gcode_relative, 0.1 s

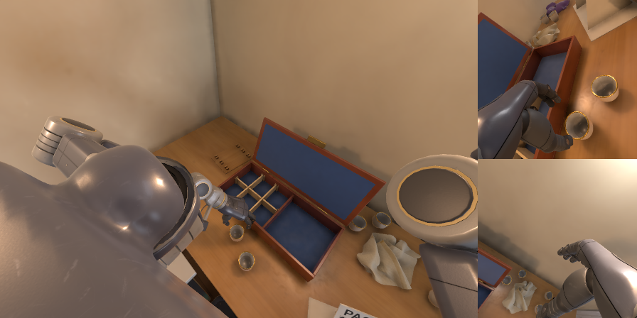R 560 -80 1440, 0 0 -100, 100 0 0, 96, tips 15 -12 123, 21 106 124, 4 106 125, -13 107 122, -28 104 102. L 286 266 900, 0 -1 -100, -65 76 0, 60, tips 15 -12 126, 23 -87 126, 6 -87 125, -10 -40 63, -21 -39 58. Base. Head 45 47. Camera 91 59 1560, 48 48 -74, 71 -70 0

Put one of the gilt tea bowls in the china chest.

T1 G91 G1 X-0.4 Y0.0 Z0.2
T2 G91 G1 X-1.7 Y-0.9 Z-5.0 A0.1 B0.1 C-0.5 S77.0
